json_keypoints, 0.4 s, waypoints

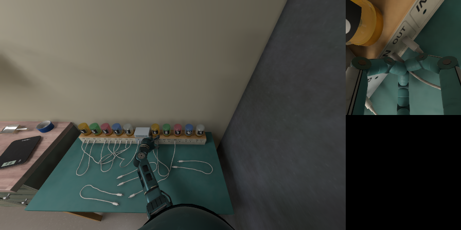R 544 312 40, 62 0 -79, -74 -34 -58, 0, tips 0 -3 133, 9 5 138, -9 5 138. Base. Head 17 43. Camera 109 25 801, 70 22 -68, 30 -96 0
{"arm": {"points": [470.1, 311.6, 134.3, 551.4, 315.5, 45.6, 536.6, 308.7, 34.0], "thumb": [0.0, -3.2, 132.9], "index": [9.1, 5.3, 137.8], "middle": [-9.1, 5.3, 137.9]}, "base": [0.0, 0.0, 0.000], "head": [0.300, 0.748]}

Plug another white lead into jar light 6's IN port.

{"arm": {"points": [470.0, 310.6, 135.0, 551.7, 314.6, 46.6, 537.0, 307.8, 34.9], "thumb": [0.0, -1.2, 128.9], "index": [-4.9, -2.7, 122.8], "middle": [4.9, -2.7, 122.9]}, "base": [-0.1, 0.0, 0.000], "head": [0.298, 0.748]}
